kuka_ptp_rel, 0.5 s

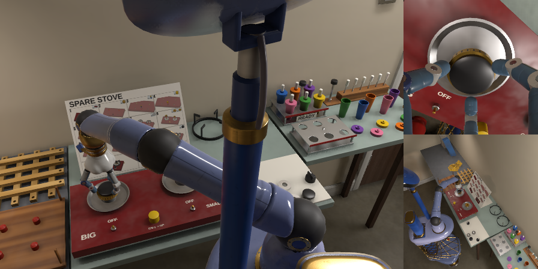R joints -80 61 -40 62 37 69 108, 353 525 116, 0 0 -100, 41 -91 0, 59, tips 0 -37 146, 33 18 146, -32 19 146. Torso joints 575. Base. Camera -416 198 948, 78 2 -63, 2 -100 -1

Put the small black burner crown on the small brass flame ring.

PTP_REL {A1 -1.07, A2 -13.76, A3 -0.25, A4 23.82, A5 -3.57, A6 -9.11, A7 -15.23}
GRIP(60.9)
SET_thumb({thumb_x 0.0, thumb_y -0.2, thumb_z 0.0})
SET_index({index_x -1.1, index_y -0.1, index_z 0.0})
SET_middle({middle_x 0.6, middle_y -0.6, middle_z 0.0})
